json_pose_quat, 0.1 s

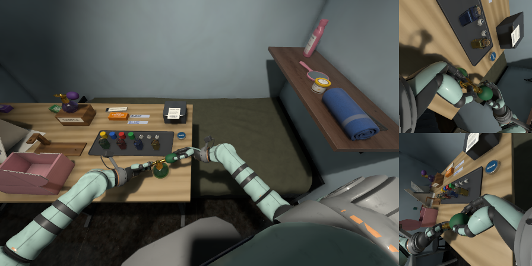R 430 -85 92, 2 100 2, 80 0 -60, 28, tips 16 17 104, 17 57 106, 4 57 105. L 430 -2 91, -6 -100 -1, -44 1 90, 3, tips 19 -26 90, 15 -47 92, 6 -38 52. Base. Head -24 48. Camera 89 -32 652, 57 -27 -77, -41 -91 2
{"right": {"position": [0.430, -0.085, 0.092], "rotation": [0.637, -0.628, -0.307, -0.326], "gripper": 0.028, "thumb": [0.016, 0.017, 0.104], "index": [0.017, 0.057, 0.106], "middle": [0.004, 0.057, 0.105]}, "left": {"position": [0.430, -0.002, 0.091], "rotation": [0.689, 0.689, -0.182, 0.135], "gripper": 0.003, "thumb": [0.019, -0.026, 0.090], "index": [0.015, -0.047, 0.092], "middle": [0.006, -0.038, 0.052]}, "base": [0.000, 0.000, 0.000], "head": [-0.421, 0.837]}

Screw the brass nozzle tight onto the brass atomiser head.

{"right": {"rotation": [0.637, -0.628, -0.307, -0.325], "gripper": 0.013, "thumb": [0.018, 0.043, 0.096], "index": [0.017, 0.039, 0.099], "middle": [0.004, 0.048, 0.101]}, "left": {"rotation": [0.689, 0.689, -0.182, 0.136], "gripper": 0.006, "thumb": [0.018, -0.025, 0.090], "index": [0.015, -0.049, 0.092], "middle": [0.006, -0.037, 0.053]}, "head": [-0.418, 0.836]}
